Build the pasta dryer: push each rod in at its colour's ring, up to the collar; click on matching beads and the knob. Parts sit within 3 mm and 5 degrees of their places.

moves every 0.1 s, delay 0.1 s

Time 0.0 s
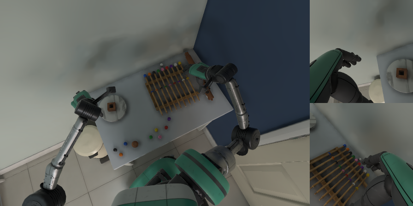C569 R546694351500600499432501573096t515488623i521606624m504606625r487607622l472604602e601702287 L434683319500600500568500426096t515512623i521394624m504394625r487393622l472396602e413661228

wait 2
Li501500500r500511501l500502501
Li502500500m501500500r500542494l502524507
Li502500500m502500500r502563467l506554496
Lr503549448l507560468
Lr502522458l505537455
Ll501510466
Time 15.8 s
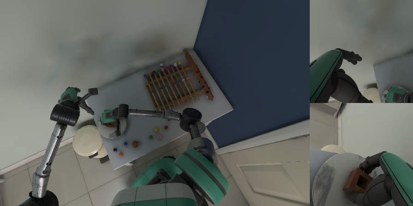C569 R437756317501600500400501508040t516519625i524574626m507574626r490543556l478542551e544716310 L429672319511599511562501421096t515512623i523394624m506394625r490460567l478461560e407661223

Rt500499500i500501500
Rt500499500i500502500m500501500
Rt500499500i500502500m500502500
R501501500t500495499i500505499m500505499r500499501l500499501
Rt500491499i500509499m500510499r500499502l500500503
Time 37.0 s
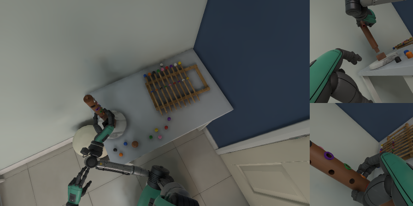C569 R437704316465504593594503535029t516525624i524569625m507569625r490543556l478542551e504738244 L411758246526559576494580440096t515512623i523394624m506394625r490460567l478461560e430718127

hold
R501501499
R501504499501499500500
R501505498
R501505498501499500500
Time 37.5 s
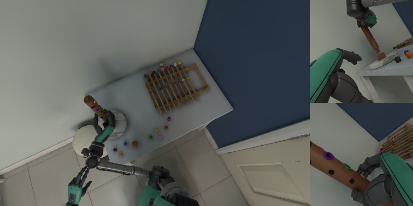C569 R437706316464503593593502536029t516525624i524569625m507569625r490543556l478542551e505738244 L411758246526559576494580440096t515512623i523394624m506394625r490460567l478461560e430718127

R501504499
R501504500
R500504500
R500504500
R500502499
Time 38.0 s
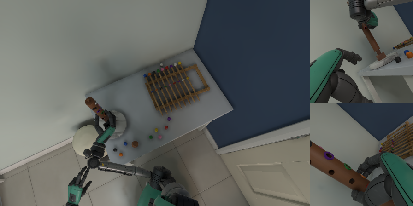C569 R437708316463503593593502537029t516525624i524569625m507569625r490543556l478542551e507739243 L411758246526559576494580440096t515512623i523394624m506394625r490460567l478461560e430718127

hold
hold
hold
R501504500
R501510500
R500513500
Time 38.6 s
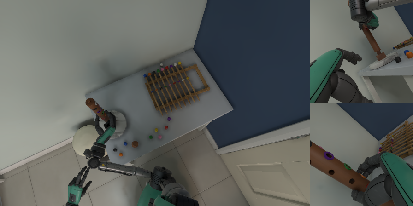C569 R438710316463503593593502537029t516525624i524569625m507569625r490543556l478542551e507739243 L411758246526559576494580440096t515512623i523394624m506394625r490460567l478461560e430718127

R500512500
R500507499
R501502499
hold
hold
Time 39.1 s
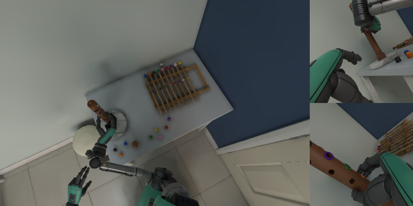C569 R438714316463502593593502536029t516525624i524569625m507569625r490543556l478542551e508739242 L411758246526559576494580440096t515512623i523394624m506394625r490460567l478461560e430718127

R500500500t503524492i498489497m499489496
Rt501508498i499496499m500496499
Rt500499500i500501500m500501500
Rt500499500m500501500
Rt500499500i500502500m500502500
Rt500499500i500502500m500502500
Rt500494500i500505500m500505500r500499501l500499501
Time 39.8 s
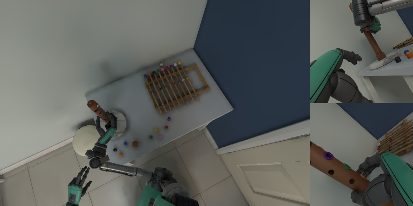C569 R438714316463502593593502537035t516522624i524571625m507571625r490543556l478542551e508739242 L411758246526559576494580440096t515512623i523394624m506394625r490460567l478461560e430718127

Rt500489500i500510500m500510500r500500503l500500503
Rt500489500i500511500m500511500r500499504l500499503
Rt500494500i500507500m499507500r500497505l501498506
Rr500498506
Rl500500503
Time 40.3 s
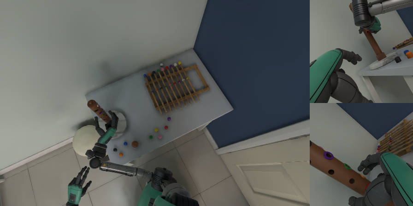C569 R438714316463502593593502537058t515510624i524583625m506583625r490540561l478540556e508739242 L411758246526559576494580440096t515512623i523394624m506394625r490460567l478461560e430718127

Rr500500502l500500502
Rr500500502
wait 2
R504499491t500506500i500494500m500494500 L500482500501500500500
R508499482t500512500i500489500m500489500 L500465500502499499500
R510498476t499512500i500488500m500488500 L500457499502499499500
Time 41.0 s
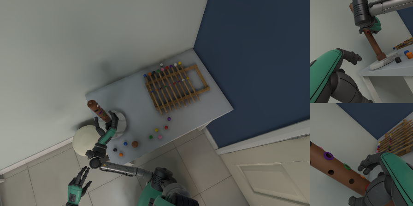C569 R438715315463502593593502536055t516511624i524582625m506582625r490540566l478539559e509740241 L411756246526559577494580441096t515512623i523394624m506394625r490460567l478461560e430718126

R512497476501499500500t499511500i500488500m500488500 L501460499502499499500
R517493479504495499500t500510500i500489500m500488500 L501474500
R519490484507492497500t500509500i500495500m500495500
R514491491506494498500t500504500i500496500m500496500
Rt500500499m500499500
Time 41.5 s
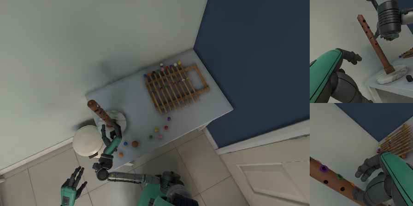C569 R445712303457499590590498543020t515529625i524564625m506564625r490540566l478539559e521742238 L411740246526556578496582442096t515512623i523394624m506394625r490460567l478461560e425714120

Rt501507498i499494499m500494499r500500499l501500499
Rt500502500i500499500m500499500r500500501l501500500
Rt500505499i499497499m500497499r500500499
Rt499498501i500502500m500502500r500500501l500500501
R501500500
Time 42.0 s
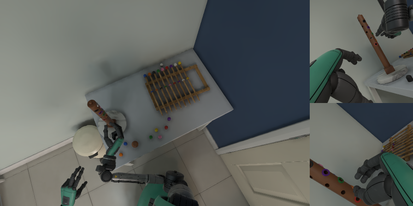C569 R446711302456497590590497544012t515534624i524560625m506560625r490540566l479539559e523742238 L411740246526556579496582443096t515512623i523394624m506394625r490460567l478461560e426714120

R501501500
Rt500499500e501499504
hold
R500499501
hold
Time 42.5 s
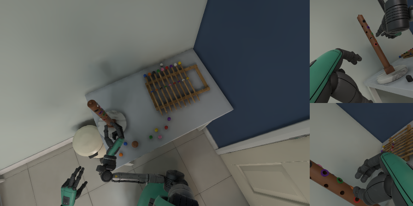C569 R447711302456497590590497544015t515532624i524562625m506562625r490540566l479539560e523742239 L411740246526556579496582443096t515512623i523394624m506394625r490460567l478461560e426714120

B499498500
B496494500
B493487500
B489479501
B485472501
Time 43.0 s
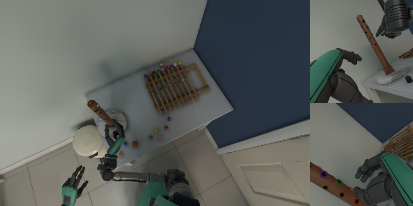C569 R448711304456497590590496544015t515532624i524562625m506562625r490540566l479539560e526742241 L413740247526556579496582443096t515512623i523394624m506394625r490460567l478461560e428714122

B481467501
B479463500
B477459501
B476456501
B475454501
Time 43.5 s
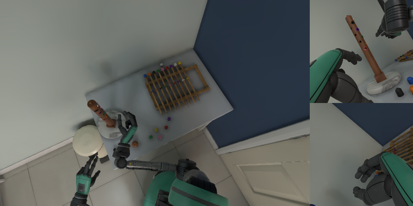C569 R464711317455497589590497544015t515532624i524562625m506562625r490540566l479539560e541742254 L428740260526556579496582443096t515512623i523394624m506394625r490460567l478461560e443714135

B474453501
B475454501
B476456501
B478460500
L499500499 B479464500
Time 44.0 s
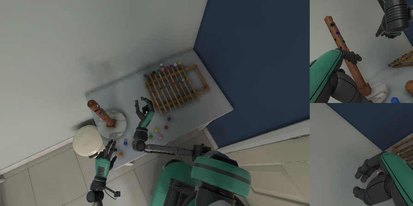C569 R484711336455497589589497545015t515532624i524562625m506562625r490540566l479539560e561742273 L449740279525556579496582443096t515512623i523394624m506394625r490460567l478461560e464714153

B482469501
B486474501
B490481500
B494488500
B497495500
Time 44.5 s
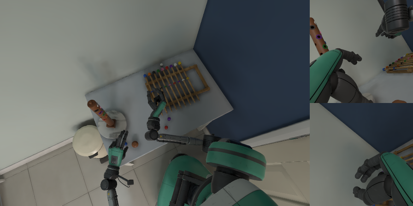C569 R498711348455497589589497545015t515532624i524562625m506562625r490540566l479539560e575742284 L463740290525556579496582443096t515512623i523394624m506394625r490460567l478461560e478714164

hold
hold
hold
hold
hold
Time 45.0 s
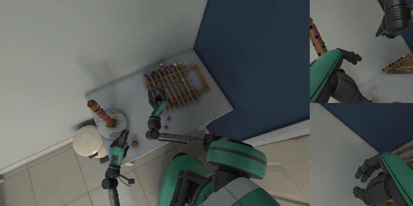C569 R498711348455497589589497545015t515532624i524562625m506562625r490540566l479539560e576742285 L463740291525556579497582443096t515512623i523394624m506394625r490460567l478461560e479714165

hold
hold
R493501511503494492500
R486503522506488483500
R484505527507485479500
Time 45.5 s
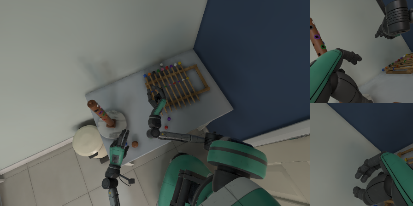C569 R496711351450498587586488550015t515532624i524562625m506562625r490540566l479539560e577741287 L463740291525556579497582443096t515512623i523394624m506394625r490460567l478461560e479714165

R485506526506485479500
R486507524506485479500
R486507523506484478500
R487509523506484478500e524478531
R489510522506484479500e523475531
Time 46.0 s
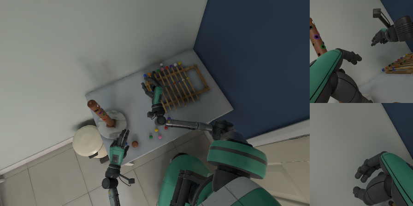C569 R487715364430513570558453566015t515532624i524562625m506562625r490540566l479539560e588734301 L463740291525556579497582443096t515512623i523394624m506394625r490460567l478461560e479714165

R491512522506484479500e522472529
R492512521506484479500e521470527
R495513520505484479500e519467527
R497515519505483480500e518465526
R500515519505483480500e515463524
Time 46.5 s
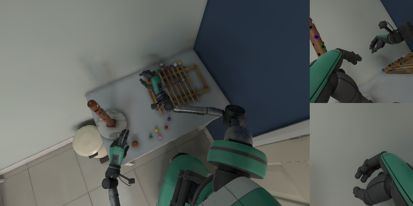C569 R483723374421535551516432571015t515532624i524562625m506562625r490540566l479539560e599720316 L463740291525556579497582443096t515512623i523394624m506394625r490460567l478461560e479714165

R502515518506483480500e512462522
R505515517506483480500
R508517516505483481500
R510516516505483481500
R512515515505482481500
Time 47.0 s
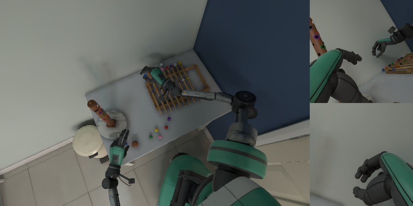C569 R485732383425559531469427561015t515532624i524562625m506562625r490540566l479539560e605702326 L463740291525556579497582443096t515512623i523394624m506394625r490460567l478461560e479714165

R516514515505481482500
R520515514504481482500e499531483
R524516512504481482500e495523489
R526512510504480483500e493507499
R529512509504480483500e494497505
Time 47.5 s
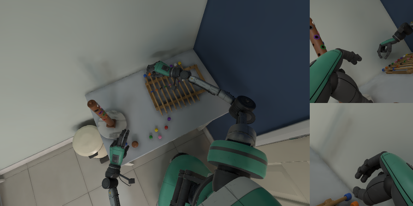C569 R495741390441579514429440537015t515532624i524562625m506562625r490540566l479539560e605708322 L463740291525556579497582443096t515512623i523394624m506394625r490460567l478461560e479714165

R531507508504479484500
R534506505503478484500
R535503503503478485500
R537501501502478486500
R539499498502477486500
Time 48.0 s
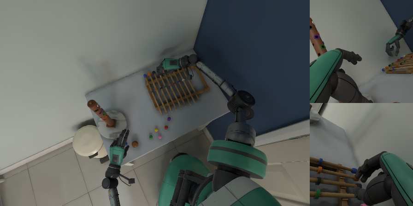C569 R513745393463593502407463501015t515532624i524562625m506562625r490540566l479539560e602702327 L463740291525556579497582443096t515512623i523394624m506394625r490460567l478461560e479714165

R539496495502476487500
R537496492501477489500
R526504491500483492500
R514512493500490494500
R505510496500495497500
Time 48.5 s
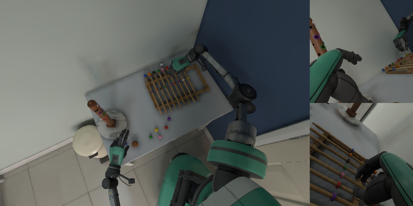C569 R531746390481598495408480467015t515532624i524562625m506562625r490540566l479539560e601693331 L463740291525556579497582443096t515512623i523394624m506394625r490460567l478461560e479714165

R501504498
hold
hold
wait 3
R499499500
hold
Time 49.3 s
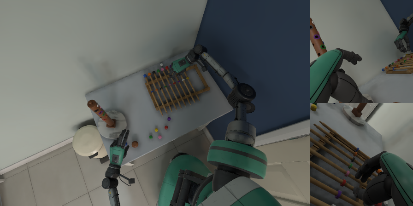C569 R531748389483598494408482464015t515532624i524562625m506562625r490540566l479539560e600693332 L463740291525556579497582443096t515512623i523394624m506394625r490460567l478461560e479714165

hold
hold
R498513499
R496525498
R495529498
R495525498
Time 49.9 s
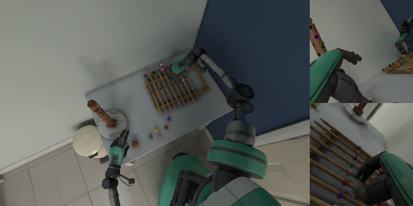C569 R531751389483598494408482464015t515532624i524562625m506562625r490540566l479539560e598695332 L463740291525556579497582443096t515512623i523394624m506394625r490460567l478461560e479714165

R497515499500500500500
hold
hold
hold
hold
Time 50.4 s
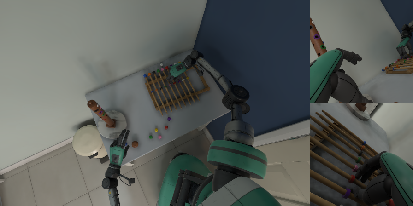C569 R529760388483598494408482464015t515532624i524562625m506562625r490540566l479539560e595698332 L463740291525556579497582443096t515512623i523394624m506394625r490460567l478461560e479714165

hold
R501500500
hold
hold
R501500500
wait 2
Rt500504500i500496500m500496500
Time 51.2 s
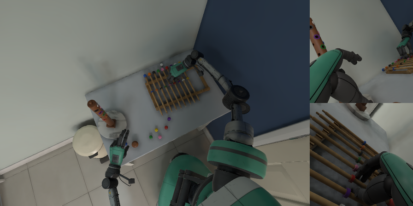C569 R529760388483598494408482464014t515533624i524562625m506562625r490540566l479539560e595698332 L463740291525556579497582443096t515512623i523394624m506394625r490460567l478461560e479714165

hold
Ri500496500m500496500
R500499500t501500500i500499500m501500500
Rt501503499m500499499r500500498l500500498
Rr500500497
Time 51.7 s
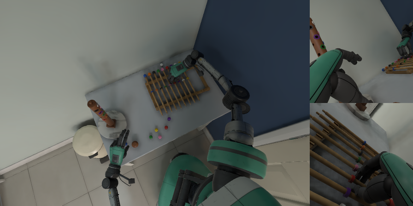C569 R529760388483598494408482464008t515535624i524558625m507559625r490540566l479539560e595698332 L463740291525556579497582443096t515512623i523394624m506394625r490460567l478461560e479714165

Rt500504499i500498499m500498499r500500497l501500497
Rr500500497
Rm500498500l500501498
Rr500501498
hold
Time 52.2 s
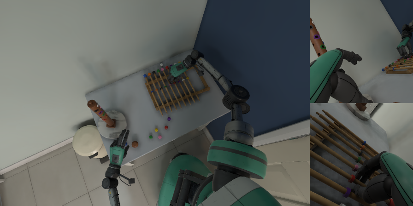C569 R529760388483598494408482464007t515536624i524558625m507558625r490540562l479540556e595698332 L463740291525556579497582443096t515512623i523394624m506394625r490460567l478461560e479714165

Rl501499500
hold
hold
hold
Rl501499500
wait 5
R500495500
R500489500
R500478500
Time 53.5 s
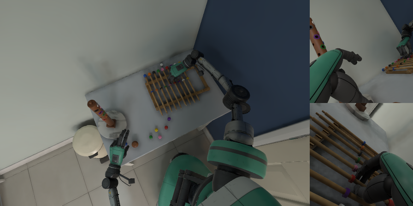C569 R529759388483598494408482464007t515536624i524558625m506558625r490541561l480538556e595697332 L463740291525556579497582443096t515512623i523394624m506394625r490460567l478461560e479714165

R500471500
R500478499
R500491499
hold
hold
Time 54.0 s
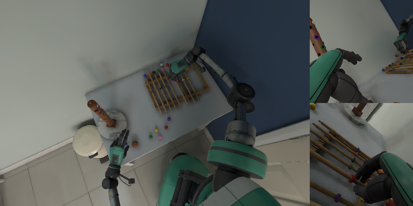C569 R529750388483598494408482464007t515536624i524558625m506558625r490541561l480538556e599693332 L463740291525556579497582443096t515512623i523394624m506394625r490460567l478461560e479714165

R491497488503493499500e501502499 L487486493501501508500
R482494476505485498500 L474471485503502515500
R477493471507482498500 L467464481503503518500
R477493470506482499500 L467466482502503518500
R477494470505481500500 L467466483501502518500
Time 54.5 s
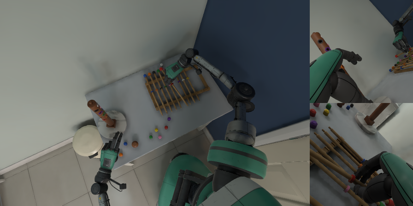C569 R522748379486599499417488445007t515536624i524558625m506558625r490541561l480538556e599692333 L453729285516558580478581446096t515512623i523394624m506394625r490460567l478461560e475708162

R476493470505481500500 L468466483500501517500
R476493469505481501500 L468466483499501517500
R476493469505482501500 L469465483498501517500
R475493469504482501500 L469465482498500517500
R475493469504481502500 L469465483497499517500
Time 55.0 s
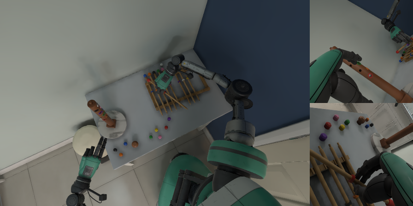C569 R509744363486599504441495420007t515536624i524558625m506558625r490541561l480538556e595689335 L435711276498561579453569446096t515512623i523394624m506394625r490460567l478461560e469694158

R475492469504481503500 L469466484495498518500
R475492469504482504500 L469465484494498518500
R475492469504482504500 L471465485494498518500
R475492469505482505500 L473467486493498518500
R475491469505482505500 L478473489493498515500
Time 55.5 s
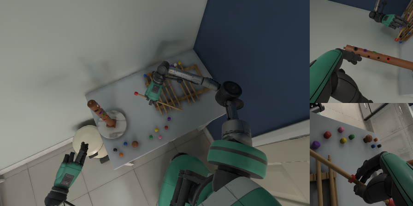C569 R497741348480598506468499405007t515536624i524558625m506558625r490541561l480538556e586694335 L419695269478563574436548440096t515512623i523394624m506394625r490460567l478461560e466679156

R475491469505482506500 L484480491495498511500
R476491469505483506500 L491489495497498506500
R477492469506483507500 L497496498
R477491469506483507500
R477491469506484507500
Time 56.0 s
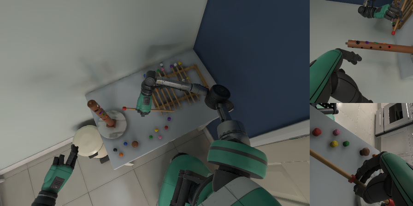C569 R482736330466594508503510400007t515536624i524558625m506558625r490541561l480538556e575700334 L412686265464564568431532435096t515512623i523394624m506394625r490460567l478461560e465671156

R478490470507484508500e479509494
R479491470508484509500
R480491470508485509500
R480491470508485509500
R481491470508485509500
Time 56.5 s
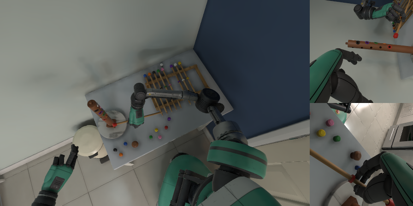C569 R471732316452587509526524406007t515536624i524558625m506558625r490541561l480538556e564704331 L412686265465564568431532434096t515512623i523394624m506394625r490460567l478461560e465671156

R482491470508485509500
R483491471509486509500
R484492471509486510500
R485492471510486510500
R486492472510487510500
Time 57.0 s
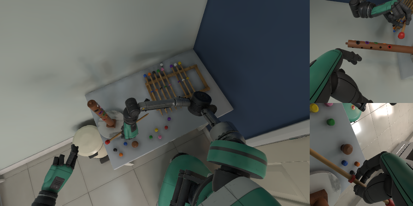C569 R459726298434575507545546424007t515536624i524558625m506558625r490541561l480538556e554705328 L412686265465564568431532435096t515512623i523394624m506394625r490460567l478461560e465671156

R486493472510487510500
R487494472510487510500
R488494473511488509500
R489494473511488509500
R489494473512488510500
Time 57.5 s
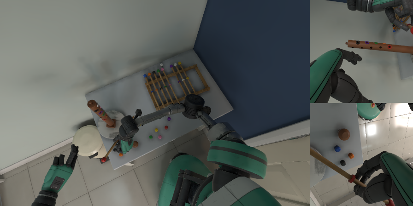C569 R452722283421561504550568446007t515536624i524558625m506558625r490541561l480538556e546705324 L412686265465564568431532434096t515512623i523394624m506394625r490460567l478461560e465671156

R490495474512488510500
R491496474512488510500
R491496475512488509500
R492497475512488509500
R493497475512489509500
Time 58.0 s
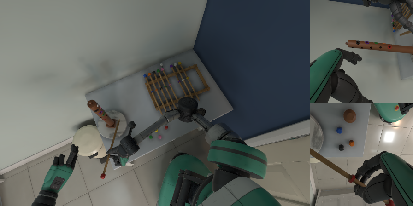C569 R446720270411546498545585475007t515536624i524558625m506558625r490541561l480538556e539705320 L412686265465564568431532435096t515512623i523394624m506394625r490460567l478461560e465671156

R493498476512489510500
R493498479512489509500
R495499492509492507500
R496499504506495504500
R498499508503498502500
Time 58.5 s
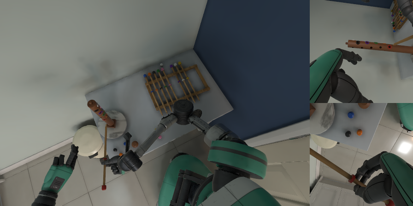C569 R442719260406534490534594500007t515536624i524558625m506558625r490541561l480538556e534704317 L412686265465564568431532435096t515512623i523394624m506394625r490460567l478461560e465671156

hold
R500500501500500500500
hold
hold
R501498502500499500500
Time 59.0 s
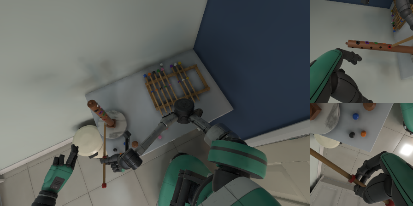C569 R442719262406533489533594502007t515536624i524558625m506558625r490541561l480538556e535704318 L412686265465564568431532435096t515512623i523394624m506394625r490460567l478461560e465671156

R502497504500497500500
R502497505
R501499505
R500500505
R499500506
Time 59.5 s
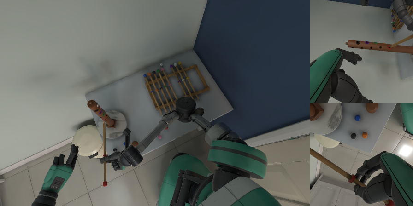C569 R442718264407533487533594503007t515536624i524558625m506558625r490541561l480538556e536703319 L412686265465564568431532435096t515512623i523394624m506394625r490460567l478461560e465671156

R499500508
R499500510
R499499511
R499499510
R500500506
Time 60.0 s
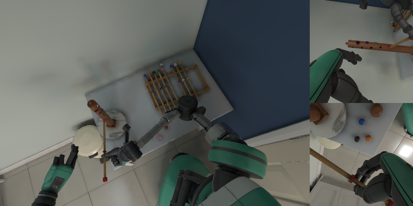C569 R442718269407533487533594503007t515536624i524558625m506558625r490541561l480538556e539702321 L412686265465564568431532435096t515512623i523394624m506394625r490460567l478461560e465671156

R500500502
hold
hold
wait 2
R499500512
R498500525
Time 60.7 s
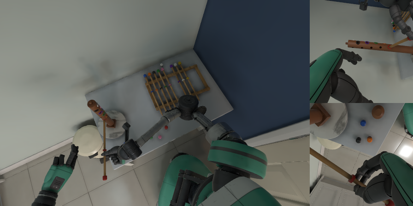C569 R442718270407533486533594503007t515536624i524558625m506558625r490541561l480538556e539702322 L412686265465564568431532435096t515512623i523394624m506394625r490460567l478461560e465671156

R497500532
R497500531
R497500531
R497500530
R497499531
